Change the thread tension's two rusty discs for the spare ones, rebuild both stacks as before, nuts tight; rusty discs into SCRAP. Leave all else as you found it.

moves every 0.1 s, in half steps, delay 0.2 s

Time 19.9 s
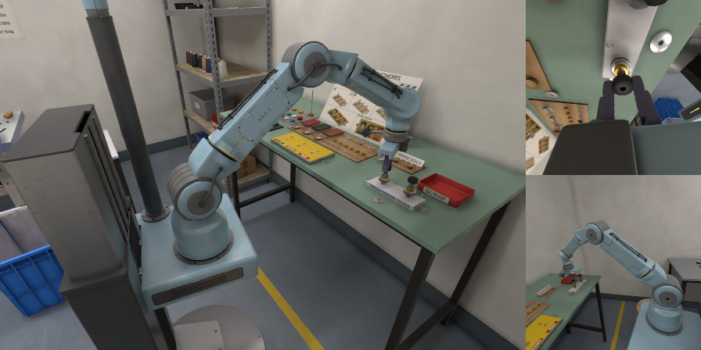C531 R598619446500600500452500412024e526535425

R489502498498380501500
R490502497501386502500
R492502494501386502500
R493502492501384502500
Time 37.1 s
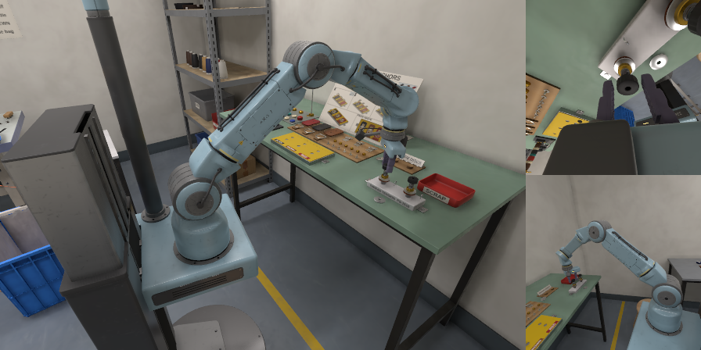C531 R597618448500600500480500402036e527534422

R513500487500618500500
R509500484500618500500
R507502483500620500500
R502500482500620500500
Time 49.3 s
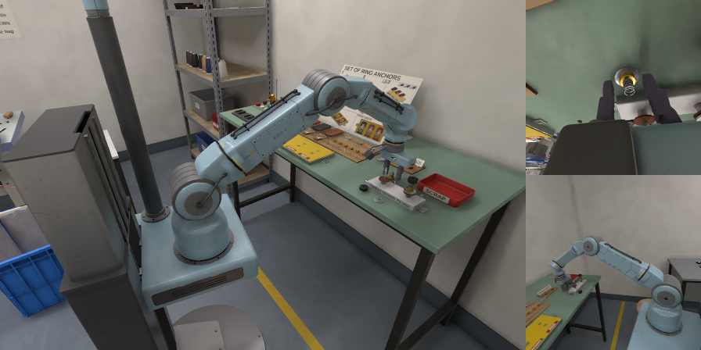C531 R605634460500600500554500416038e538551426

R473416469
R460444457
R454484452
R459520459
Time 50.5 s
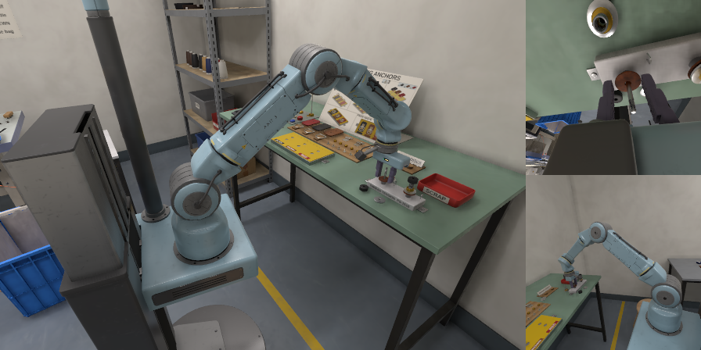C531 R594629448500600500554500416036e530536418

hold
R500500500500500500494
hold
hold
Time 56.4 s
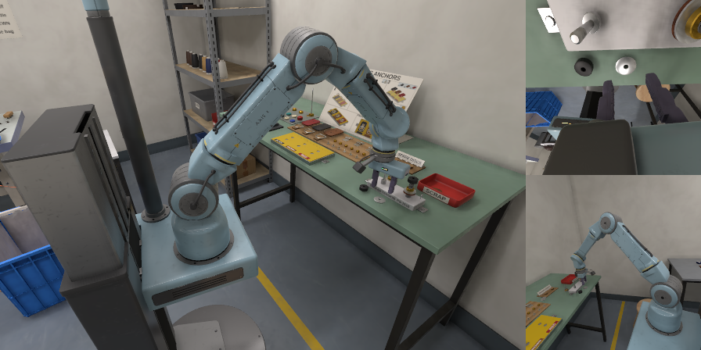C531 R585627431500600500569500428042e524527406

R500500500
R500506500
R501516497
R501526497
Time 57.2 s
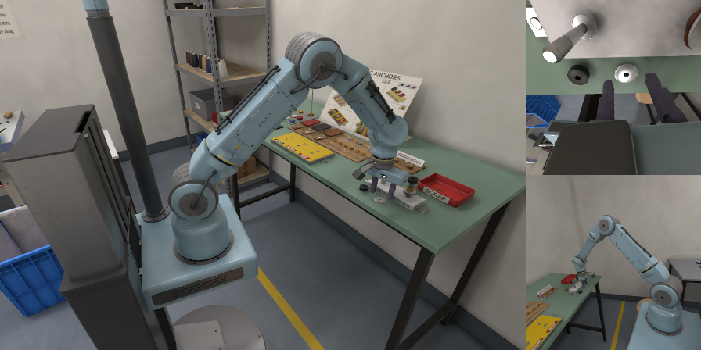C531 R585633430500600500569500428042e527529406

R503508497
R503502497
R501500497
R499500498498500501491
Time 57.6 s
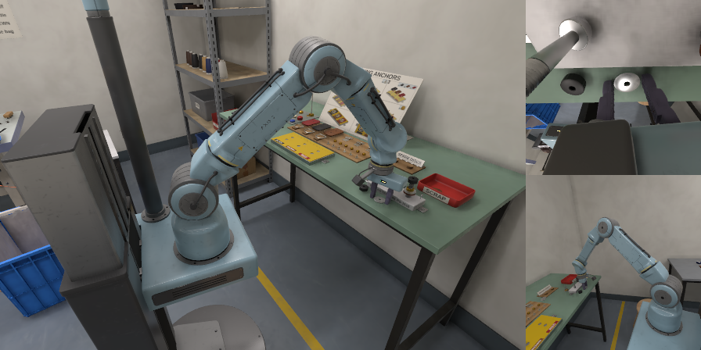C531 R585637430500600500569500428037e529532406

hold
hold
hold
R500500500500500500492
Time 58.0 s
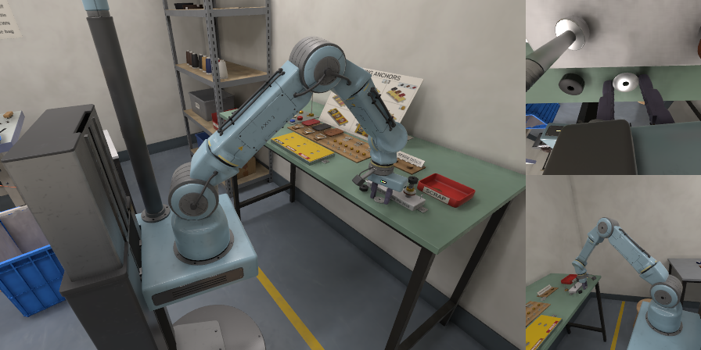C531 R585637430500600499569500428033e529532406

hold
hold
R500478500
R501454502
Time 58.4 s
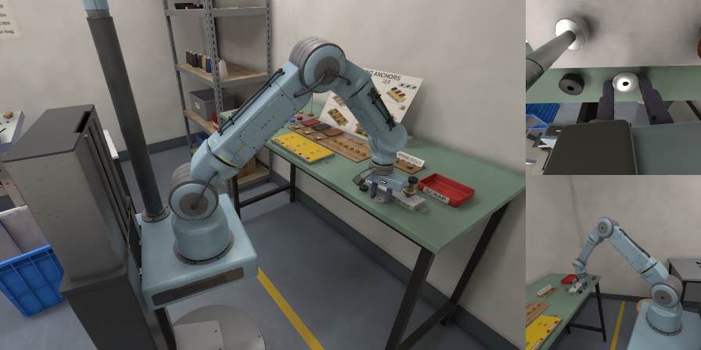C531 R585637430500600499569500428032e529532406

R502426506502506499500
R506412511500514500500
R513416525500516500500
R521432543500516500500
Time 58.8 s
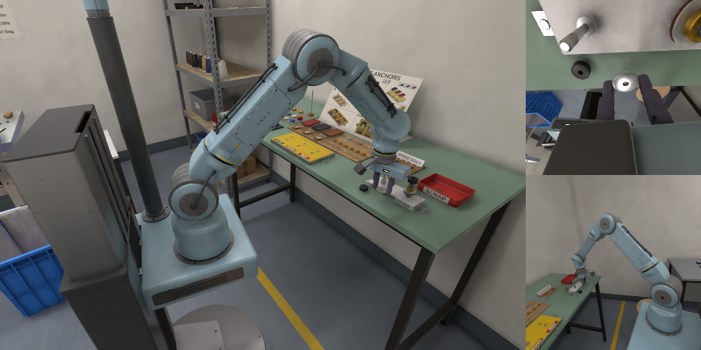C531 R586628430500600500568500427032e525528406

R531464559500516500500
R533490567500514500500
R527506554500510500500
R519508536500508500500
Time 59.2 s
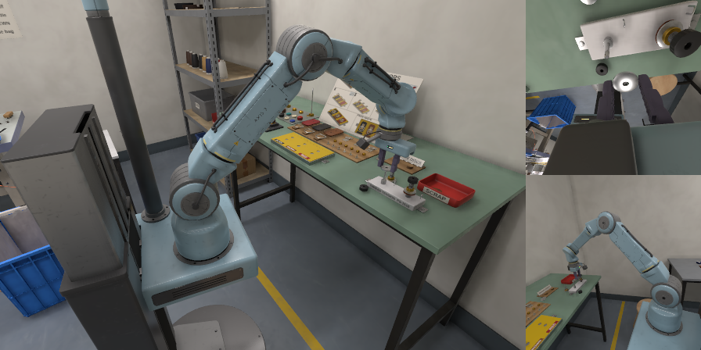C531 R591613440500600500558500418032e522526410

R510506516
hold
R500500500
hold
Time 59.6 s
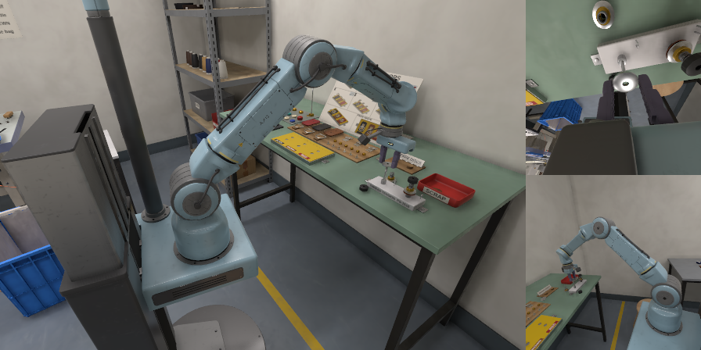C531 R594615447500600500554500416032e526531416

hold
R500504500
R500508500
R500510500
R499508498
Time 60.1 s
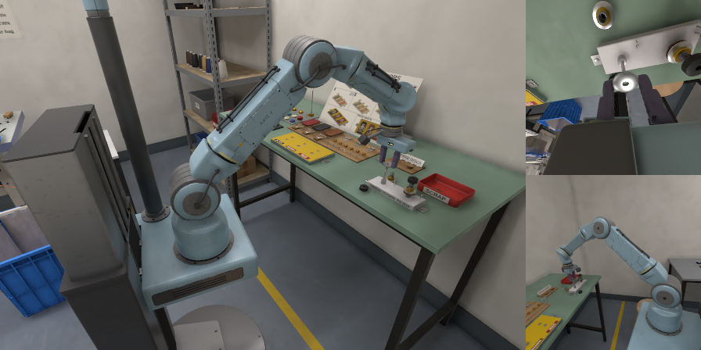C531 R594615447500600500554500416032e526531416

R499508498
R500508500
hold
hold
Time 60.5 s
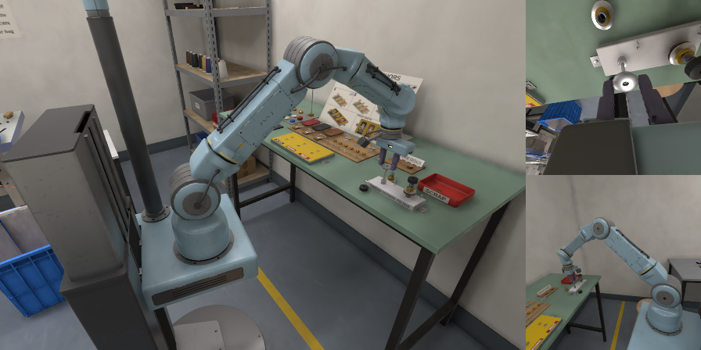C531 R594617447500600500554500416032e527532416

hold
R500512500
R500526500
R500538500
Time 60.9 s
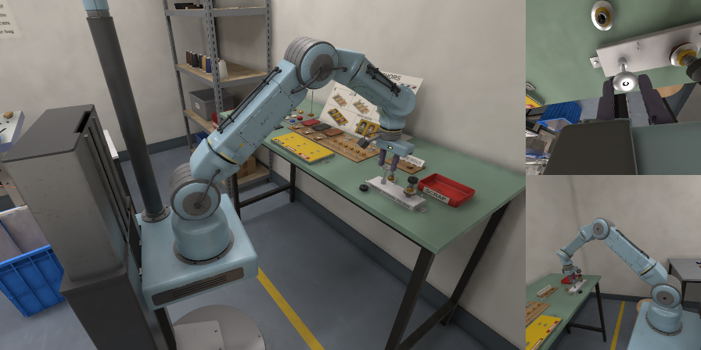C531 R594618447500600500554500416032e527532416

R500542500
R500552500
R500530500503500501510
R498510501500500500506
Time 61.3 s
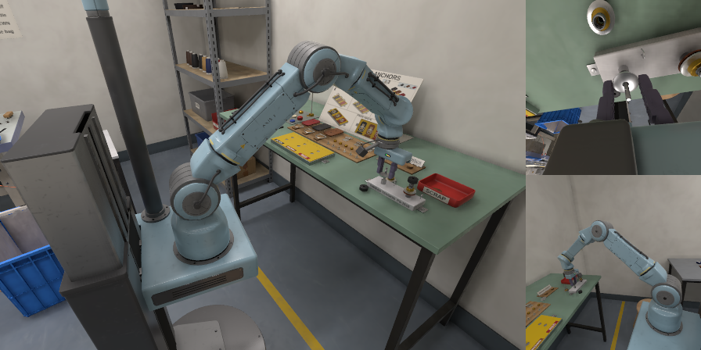C531 R594626447500600499554500416033e529535417

hold
hold
hold
hold
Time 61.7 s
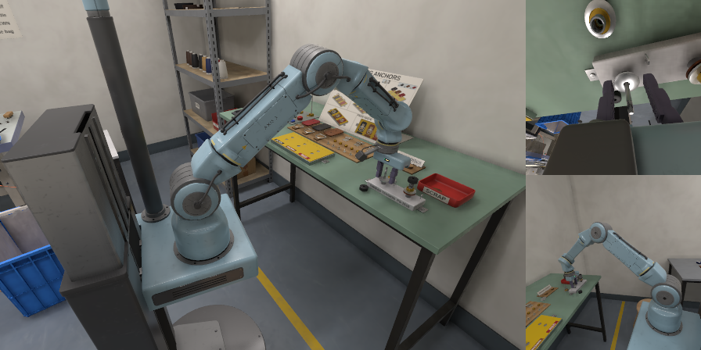C531 R594628447500600500554500416039e530536417

hold
R500490500
R499478503
R499466503
R501462504500500500503
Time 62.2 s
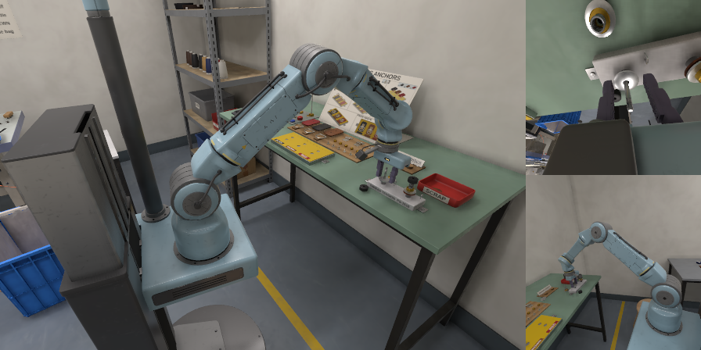C531 R594628447500600500554500416039e530536417

R510466511
R521478524
R537492540
R545506552
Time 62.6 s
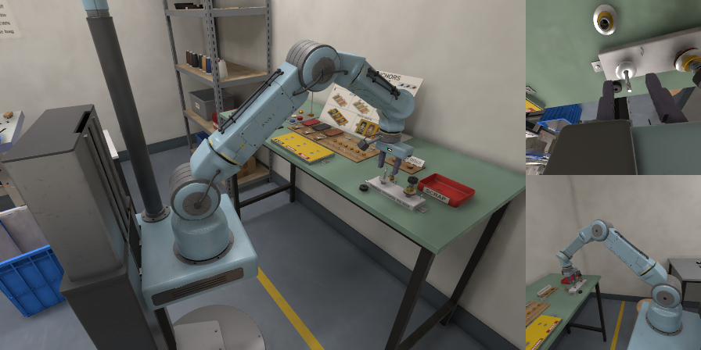C531 R595620449500600500554500416042e528534417

R542524547
R531536534
R517536519
R507528508
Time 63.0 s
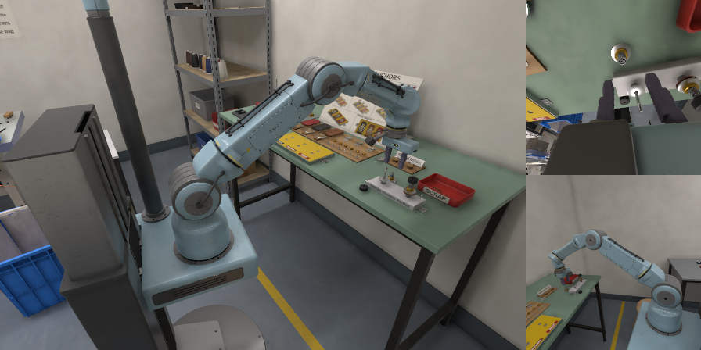C531 R604622459499600499554500416042e534544423

R503516501
hold
hold
hold
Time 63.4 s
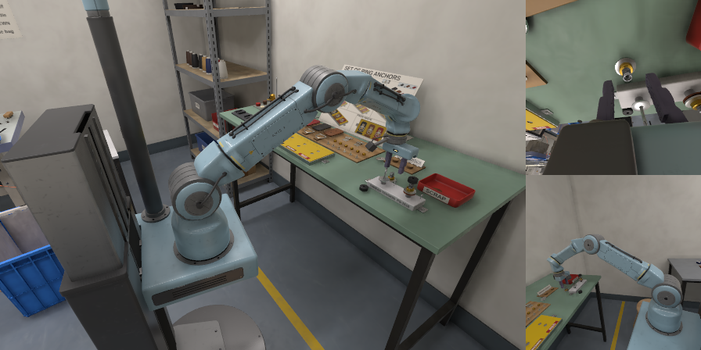C531 R606627460500600500554500416042e537550426

R499520498
R499540498
R499546498
R499538498500500500495
R501524497
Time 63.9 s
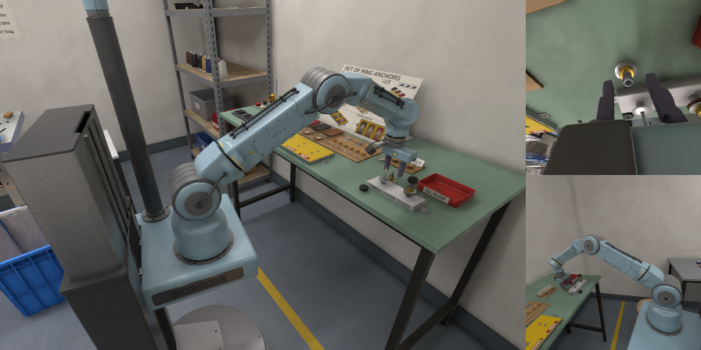C531 R605630460500600500554500416042e538551426

R503508497
hold
hold
R500500500500500500494
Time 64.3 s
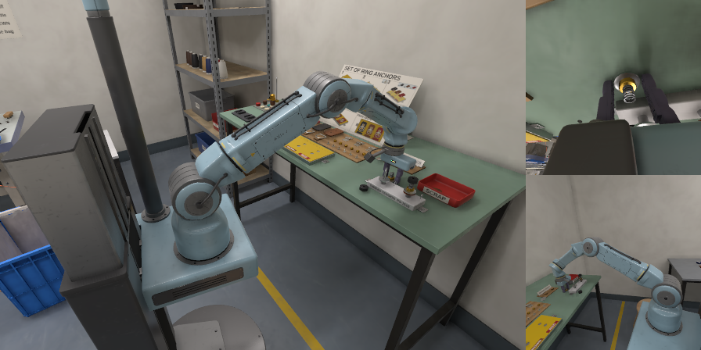C531 R606637460500600500554500416037e539553426

hold
R500500500500500500495
hold
hold
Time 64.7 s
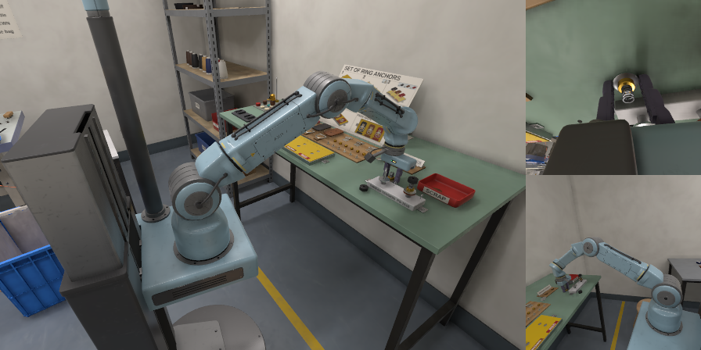C531 R606637460500600500554500416033e539553426

R500486500
R500472500
R499458498
R497448499
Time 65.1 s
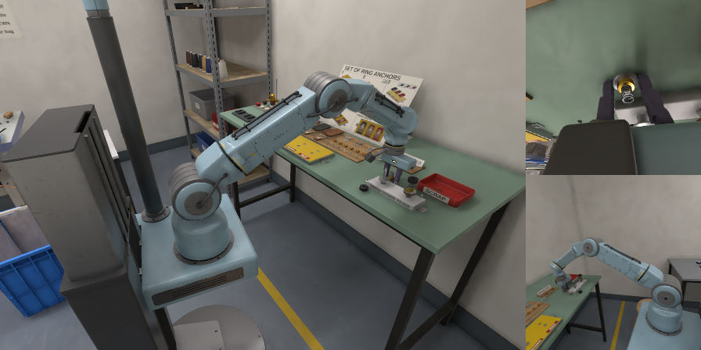C531 R606636460500600500554500416033e539553426

R494436496
R490432491
R486436484
R480450477
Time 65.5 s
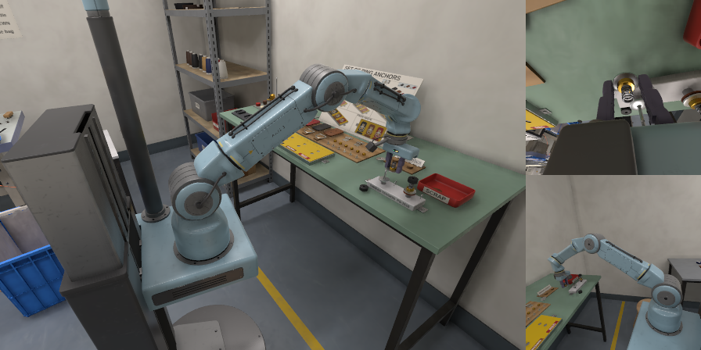C531 R605625459500600500554500416033e536548425

R473468471
R467484467
R469496466
R472502467
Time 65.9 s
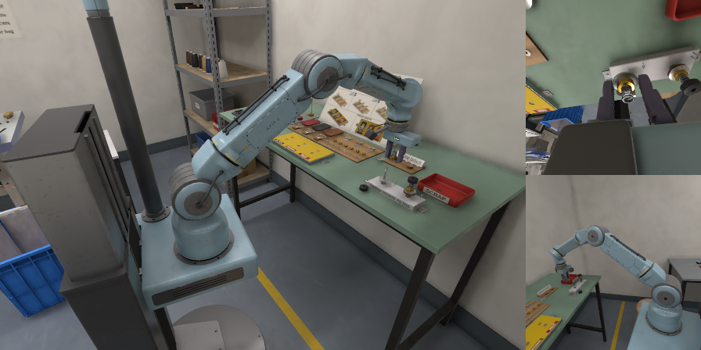C531 R601614454500600500554500416033e531538421

R479506476
R485506486
hold
hold
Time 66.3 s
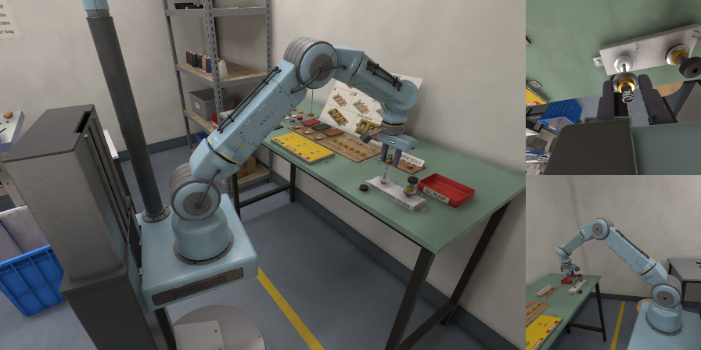C531 R595614448500600500554500416033e527532416

R500500500
hold
hold
R502504499
R502508499
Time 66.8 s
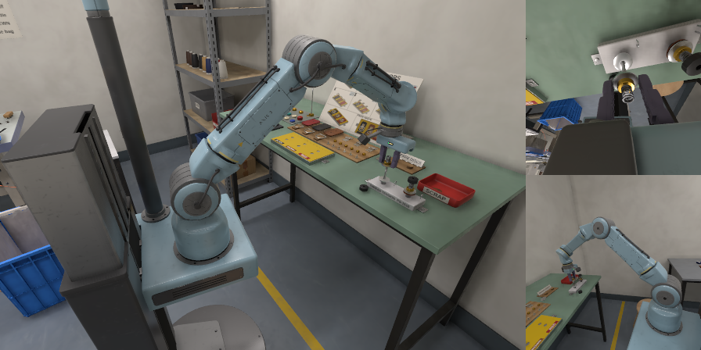C531 R594615447500600500554500416033e526531416

R502510499
R500508500
R500508500
R500508500
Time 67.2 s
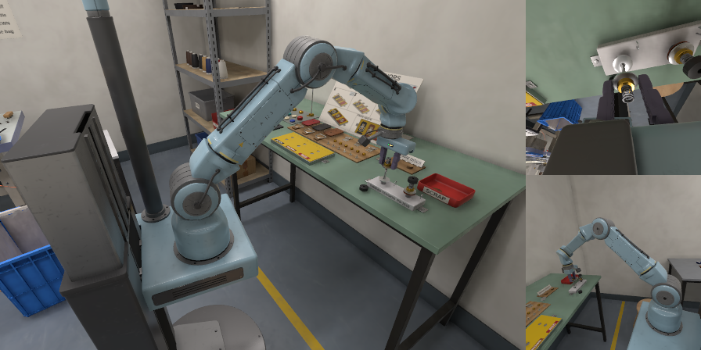C531 R594616447500600500554500416033e527532416

hold
hold
hold
R500504500
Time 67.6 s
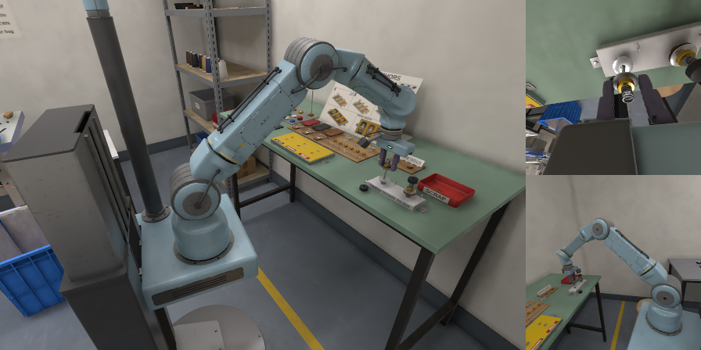C531 R594618447500600500554500416033e527532416

R500508500
R500510500
R500510500
R498514501
R498518501
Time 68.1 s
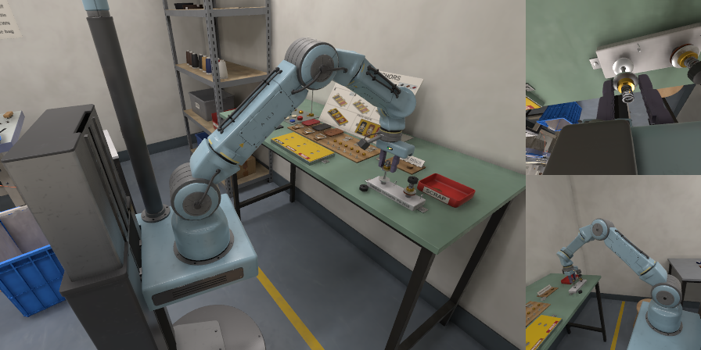C531 R594619447500600500554500416033e527533416

R500524500
R502528499
R500526500
R500518500502500499510
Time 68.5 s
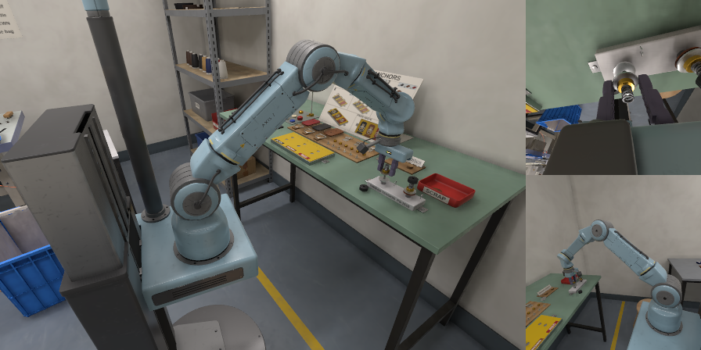C531 R594623447500600500554500416033e529534417

R500508500500500500505
hold
R500500500
hold
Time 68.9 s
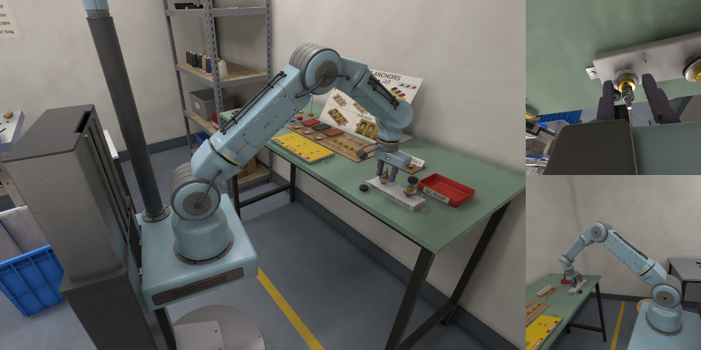C531 R594627447500600500554500416042e530536417

hold
hold
R499492503
R497480503
R499466503
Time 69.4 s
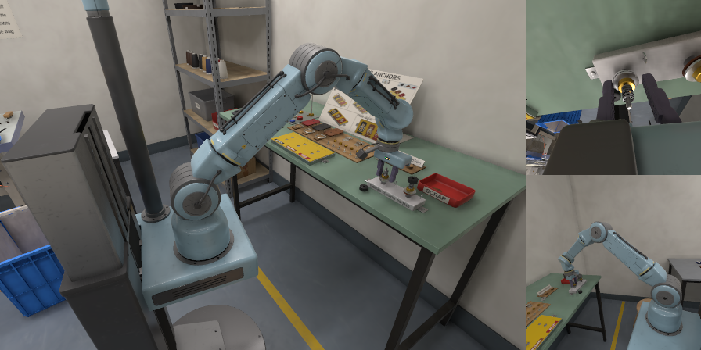C531 R594627447500600500554500416038e530536417

R498456501500500500497
R491446499
R480444496
R459464493
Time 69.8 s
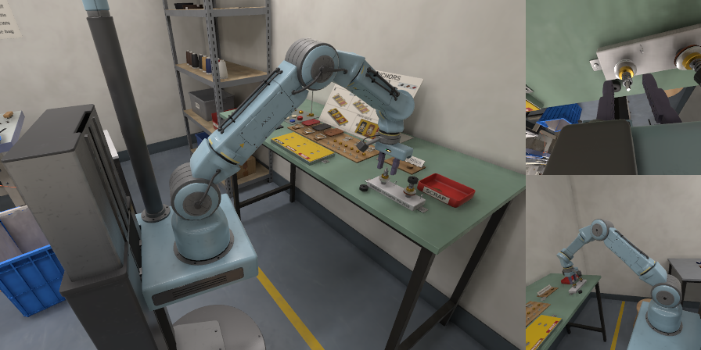C531 R594619447500600500554500416036e528533417

R444494492e464462483
R442526490
R450552490
R466566495
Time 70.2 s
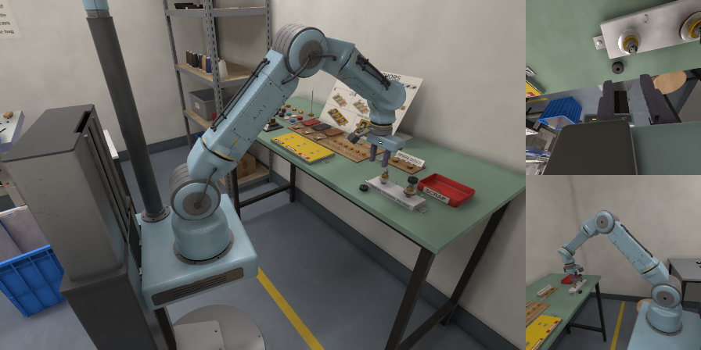C531 R584614446500600500554500416035e520526414

R480564498
R493552498
R497534499
R500516500
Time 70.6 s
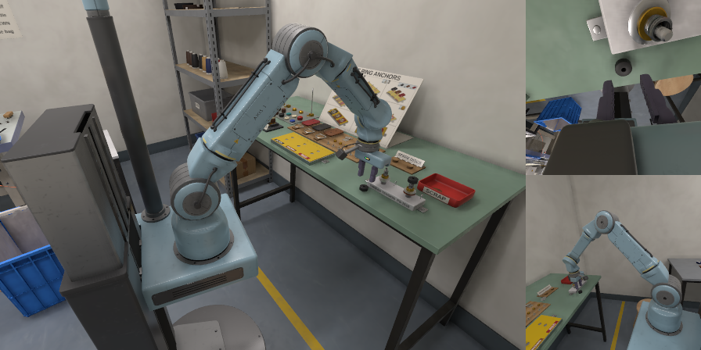C531 R578626445500600500554500416035e520526414

R500504500
hold
hold
R502514499
R504528499
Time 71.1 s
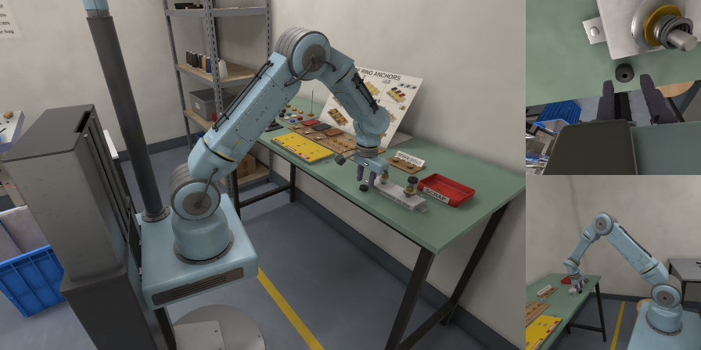C531 R578630445500600500554500416035e522527415

R502532499
R500526500502500499494
R501514497
R502506495500500500500
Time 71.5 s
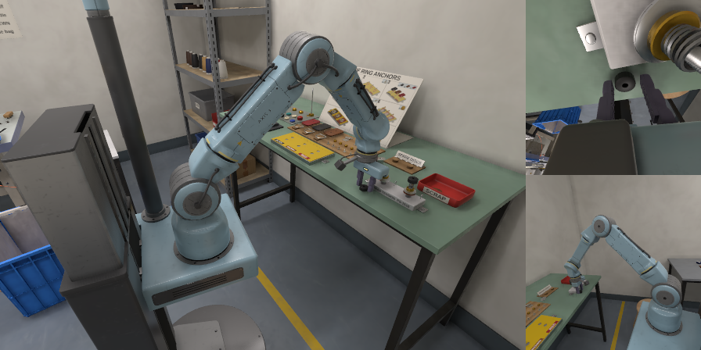C531 R578635445500600500554500416035e524530416

hold
hold
R500500500500500500491
hold
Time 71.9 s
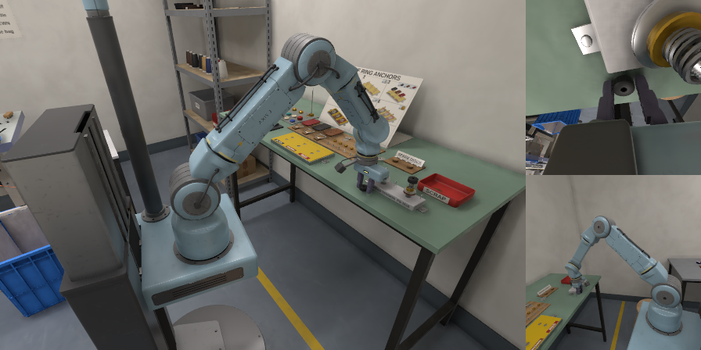C531 R578637444500600500554500416029e525530416

hold
hold
R500500500500500500492
hold
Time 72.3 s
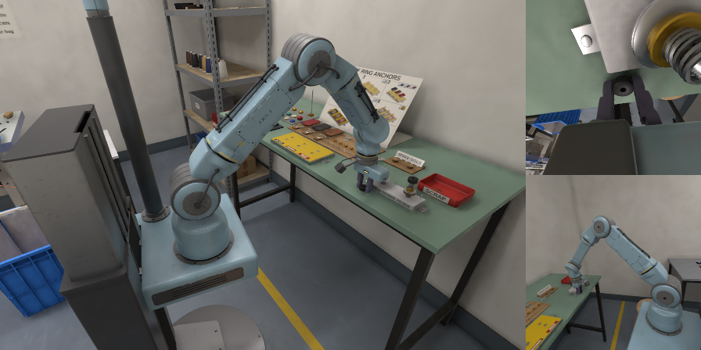C531 R578637444500600500554500416024e525530416

hold
R500482500500500500504
R502462499
R504436499
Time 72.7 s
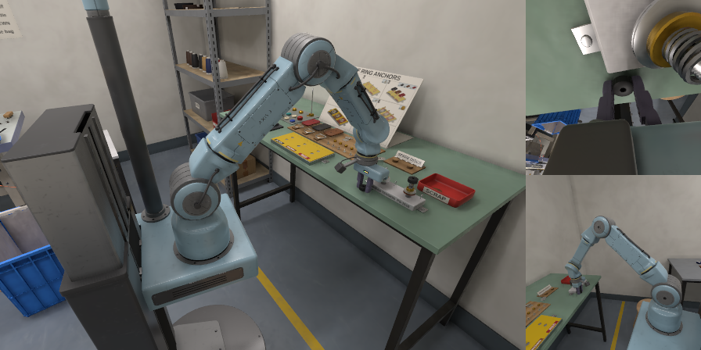C531 R578636444500600500554500416024e525530416

R509420501
R520416504
R536428507
R556454508
